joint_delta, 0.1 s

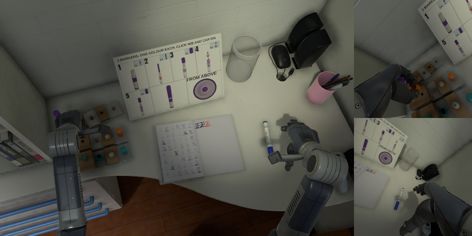R joints -57 34 52 118 -27 -98 -13, 458 -129 206, 0 0 -100, 100 0 0, 96, tips 15 -12 123, 21 106 124, 4 106 125, -13 107 122, -28 104 102. L joints 79 45 -62 85 35 -69 8, 498 495 120, 0 0 -100, -94 -35 0, 12, tips 15 -33 124, 24 -60 126, 7 -60 126, -10 -41 61, -21 -40 55. Torso joints 581. Base. Camera 137 178 1132, 39 1 -92, 7 -100 1

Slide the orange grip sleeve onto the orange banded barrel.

R500500500500500500501500 L519533529470551490444488t501494498i499504499m500503499r500500500l500500500 B500500500
